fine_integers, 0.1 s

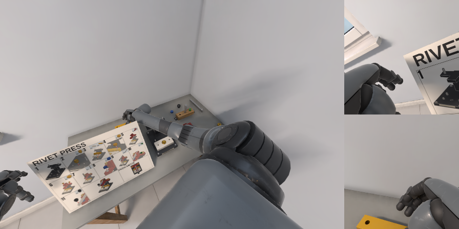R 731 -193 833, 19 58 -80, 95 -30 0, 44, tips 17 16 123, 26 77 125, 6 77 124, -13 40 67. L 557 267 987, 0 -2 -100, -98 -18 0, 96, tips 17 13 122, 29 -106 123, 6 -107 125, -18 -107 121. Base. Head -44 47. Camera 108 -56 1478, 49 -48 -73, -70 -71 0
73114,-19274,83348,-21487,-15786,-7300,4382,1684,1645,12323,2625,7668,12485,560,7687,12416,-1311,4037,6715,55717,26715,98700,24085,-20038,211,9600,1691,1270,12194,2906,-10601,12348,560,-10695,12458,-1799,-10696,12102,0,0,0,-7742,8140

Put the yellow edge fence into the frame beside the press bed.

72724,-19561,82048,-21465,-15832,-7228,4379,1693,1636,12321,2614,7650,12455,560,7689,12393,-1313,4037,6725,55701,26699,98712,24087,-20040,209,9600,1686,1263,12196,2906,-10597,12349,560,-10688,12460,-1799,-10704,12098,13,0,1,-7742,8140
